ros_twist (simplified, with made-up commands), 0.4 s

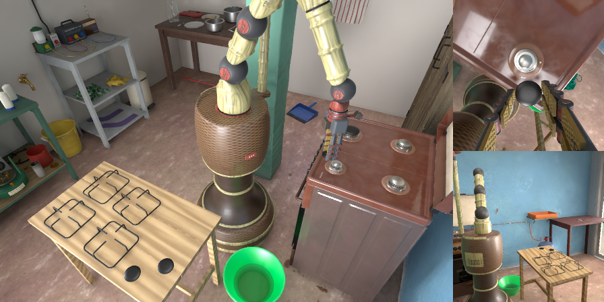R 460 216 897, 1 2 -100, 95 -32 1, 46. Base. Camera 1055 -500 1658, -69 30 -66, 44 90 -4

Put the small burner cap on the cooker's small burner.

twist: {linear: {x: -0.002, y: 0.026, z: -0.014}, angular: {x: -0.07, y: 0.03, z: 0.07}}
gripper: {position: 0.042}
cmd_vel: {linear: {x: 0.000, y: 0.000}, angular: {z: 0.000}}
